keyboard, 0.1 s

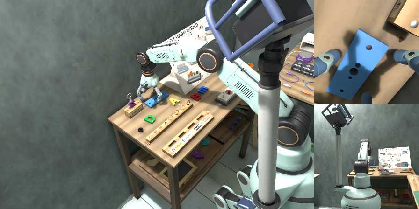R -108 890 1032, 0 100 0, -68 0 73, 86, tips 0 -51 147, 44 26 147, -45 26 147. Base. Camera 923, -6 68 73, 100 9 0

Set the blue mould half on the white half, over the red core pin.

> f5
